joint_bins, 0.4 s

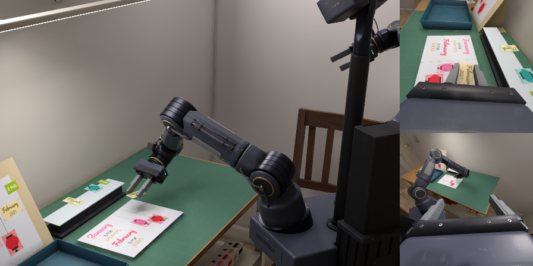R joints -8 -19 -15 95 36 86 103, 326 -202 504, 32 82 -47, 93 -36 0, 110. L joints 31 55 22 81 -89 99 -34, 439 506 86, -42 75 -51, 87 48 0, 33. Torso joints 510. Base. Camera -1284 1042 984, 85 -38 -35, -40 -91 2

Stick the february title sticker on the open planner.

128 128 128 128 128 128 128 255 106 149 99 101 167 131 146 52 128 128 128 128
